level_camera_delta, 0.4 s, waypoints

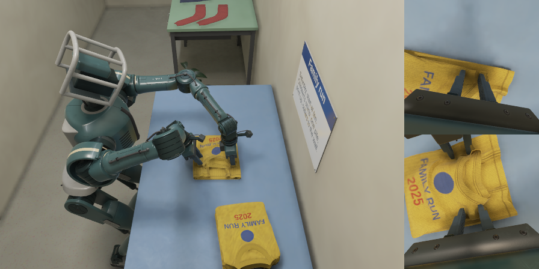R -42 1100 902, 44 90 -1, -1 -1 -100, 30. L 105 1102 900, 14 99 0, -1 0 -100, 30. Base. Camera 1906, -2 72 69, 100 3 0

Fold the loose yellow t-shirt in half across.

R502501500500500500495 L500503500500500500495 B500500500
